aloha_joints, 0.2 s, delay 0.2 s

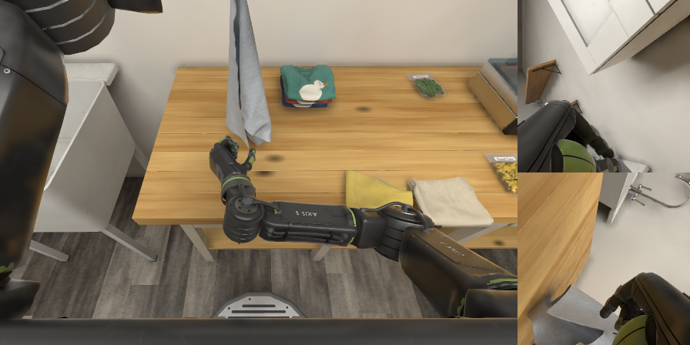R joints 41 12 -82 110 -32 -81 -5, 481 41 963, 87 -42 -28, 43 90 -1, 23, tips 15 20 124, 15 73 125, 6 44 74, -10 40 66, -22 39 60. L joints 115 -4 -100 72 38 -117 108, 608 36 1277, 56 43 -71, -42 -60 -69, 0, tips 15 -39 125, 16 -53 126, 7 -45 63, -10 -43 56, -22 -42 51. Torso joints 469. Base. Head 0 56. Camera 107 0 1426, 55 0 -83, 0 -100 0
[1.999, -0.073, -1.754, 1.258, 0.672, -2.046, 1.879, 0.00, 0.015, -0.039, 0.125, 0.016, -0.053, 0.126, 0.007, -0.045, 0.063, -0.010, -0.043, 0.056, -0.022, -0.042, 0.051, 0.717, 0.202, -1.438, 1.926, -0.554, -1.414, -0.080, 0.24, 0.015, 0.020, 0.124, 0.015, 0.073, 0.125, 0.006, 0.044, 0.074, -0.010, 0.040, 0.066, -0.022, 0.039, 0.060, 0.469, 0.000, 0.000, 0.000, -0.001, 0.977]

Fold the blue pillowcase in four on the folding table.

[1.998, -0.073, -1.754, 1.258, 0.671, -2.046, 1.879, 0.00, 0.017, -0.061, 0.117, 0.020, -0.033, 0.118, 0.007, -0.044, 0.063, -0.011, -0.043, 0.056, -0.022, -0.042, 0.051, 0.740, 0.382, -1.424, 1.988, -0.396, -1.096, -0.085, 0.24, 0.015, 0.020, 0.124, 0.015, 0.073, 0.125, 0.006, 0.044, 0.074, -0.010, 0.040, 0.066, -0.021, 0.039, 0.060, 0.470, 0.000, 0.000, 0.000, 0.000, 0.977]
